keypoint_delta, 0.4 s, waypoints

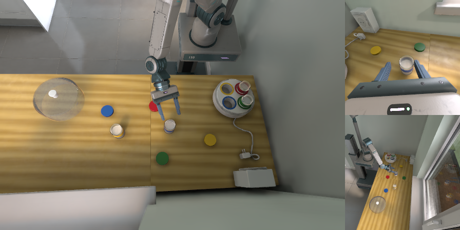R 46 713 261, 30 59 -75, -93 0 -37, 64. Camera 827, 7 94 34, 100 -8 0

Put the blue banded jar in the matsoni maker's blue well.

R499502499497500498497500500
